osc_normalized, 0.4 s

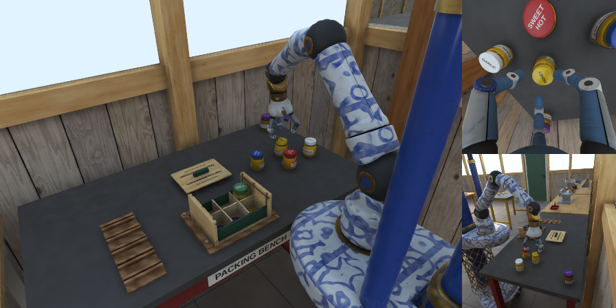R 567 -161 101, 0 -16 -99, 83 55 -9, 54, tips 0 -35 147, 30 17 147, -30 18 146. Base. Camera -235 567 660, 73 -45 -52, -54 -84 -5

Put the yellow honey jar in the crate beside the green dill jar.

[0.014, 0.012, -0.188, 0.012, -0.007, 0.001, 0.24, 0.000, 0.000, 0.000, 0.000, 0.000, 0.000, 0.000, 0.000, 0.000, 0.000, 0.000, 0.000]
